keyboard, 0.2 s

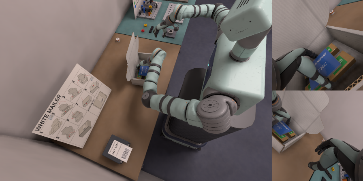R 80 735 779, -5 100 1, -98 -5 20, 37, tips 13 14 104, 18 64 106, 3 64 105. L -35 855 592, 0 100 0, 98 0 -20, 81, tips 12 10 103, 18 -89 104, 3 -89 105. Base. Camera 896, -10 89 44, 99 12 0

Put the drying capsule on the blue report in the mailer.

R> x1 L> r26
